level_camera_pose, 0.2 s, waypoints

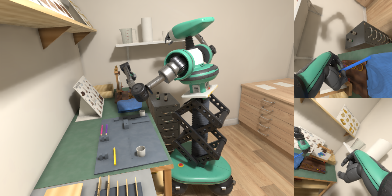R 183 71 1621, -50 86 8, -85 -50 15, 9, tips 15 29 125, 15 64 126, 7 43 74, -10 40 66, -22 39 60. L -177 373 1427, -36 87 35, -64 4 -76, 0, tips 18 -36 106, 19 -55 108, 6 -44 67, -10 -41 60, -20 -38 54. Base. Camera 1315, -3 34 94, 100 8 0
R546518655450586508415450515009t500500500i500500500m500500500r500500500l500500500 L456593607464587535436504424000t500500500i500500500m500500500r500500500l500500500 B500500500

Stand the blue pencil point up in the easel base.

Rr499500500l500499500 L452594619456579542435504424000t501498499i500503499l501500500
